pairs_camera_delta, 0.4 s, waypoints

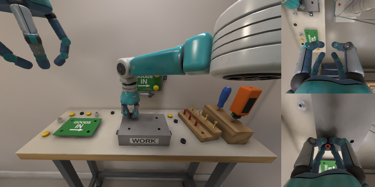R -45 98 431, -1 90 44, -70 31 -64, 10, tips 0 -13 122, 11 0 122, 0 10 122, -11 0 122. L -189 -63 181, 1 90 43, 70 30 -65, 30, tips 0 22 123, 22 0 123, 0 -22 123, -22 0 123. Base. Head 0 25. Camera 348, 0 -91 -42

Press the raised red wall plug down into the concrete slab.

R: position x=+0 y=-12 z=-6 grip=+13 thumb thumb_x=+0 thumb_y=-6 thumb_z=+1 index index_x=+7 index_y=+0 index_z=+1 middle middle_x=+0 middle_y=+8 middle_z=+1 ring ring_x=-7 ring_y=+0 ring_z=+0 | L: position x=+0 y=+0 z=+0 grip=-1 thumb thumb_x=+0 thumb_y=+0 thumb_z=+0 index index_x=+0 index_y=+0 index_z=+0 middle middle_x=+0 middle_y=+0 middle_z=+0 ring ring_x=+0 ring_y=+0 ring_z=+0 | head pan=-0.1 tilt=+0.0
